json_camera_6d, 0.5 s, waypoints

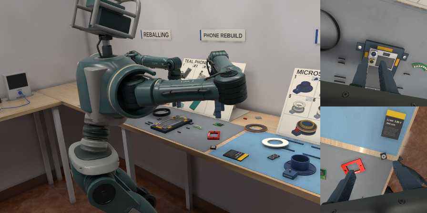R 237 20 1207, 9 95 31, -33 32 -89, 74. L 83 -10 1548, 8 95 30, 68 17 -72, 22. Base. Camera 1380, -8 -95 -31
{"right": {"position": [0.237, 0.020, 1.207], "rotation": [0.938, 0.023, -0.346, -0.334, 0.321, -0.886], "gripper": 0.074}, "left": {"position": [0.083, -0.010, 1.548], "rotation": [0.733, -0.261, 0.629, 0.676, 0.171, -0.717], "gripper": 0.022}, "base": [0.000, 0.000, 0.000]}

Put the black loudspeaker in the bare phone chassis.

{"right": {"position": [0.219, 0.116, 1.215], "rotation": [0.952, 0.009, -0.307, -0.293, 0.323, -0.900], "gripper": 0.033}, "left": {"position": [0.083, -0.009, 1.548], "rotation": [0.733, -0.261, 0.629, 0.676, 0.171, -0.717], "gripper": 0.022}, "base": [0.000, 0.000, 0.000]}
